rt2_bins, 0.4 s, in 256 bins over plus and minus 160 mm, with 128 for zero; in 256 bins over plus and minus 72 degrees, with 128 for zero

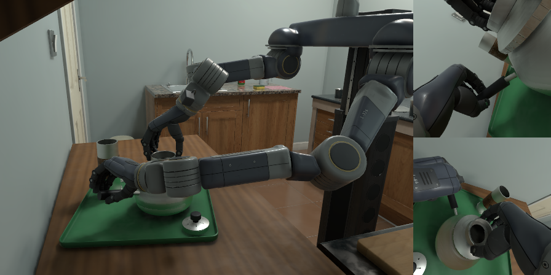R 580 -29 148, 1 0 -100, 81 -59 0, 58, tips 14 11 125, 21 84 125, 4 83 125, -13 76 122, -27 84 109. L 729 16 93, 54 -40 -75, -15 82 -55, 16, tips 14 -31 124, 18 -61 125, 4 -63 125, -12 -56 122, -28 -59 110. Base. Camera 792 684 422, -41 -87 -29, -91 42 2

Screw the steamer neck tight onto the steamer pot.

0 128 128 128 128 128 94 142 127 113 133 128 138 130 128 134 130 128 128 128 128 127 128 128 128 128 128 128 128 252 128 128 128 128 128 128 128 128 128 128 128 128 128 128 128 128 128 128
